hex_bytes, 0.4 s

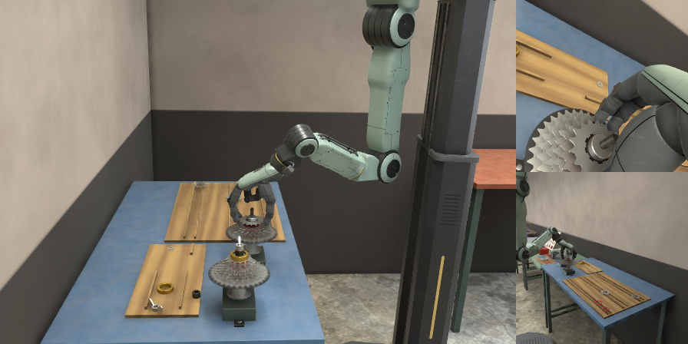R -4 532 1267, -2 100 0, -96 -2 29, 66, tips 19 13 148, 31 98 150, 8 98 150, -13 50 72. Base. Camera 678, 1 30 95, 100 -2 0

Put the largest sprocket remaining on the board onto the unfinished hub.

8007FF82E8008008008E2800800800800800800800800800800800800800800800
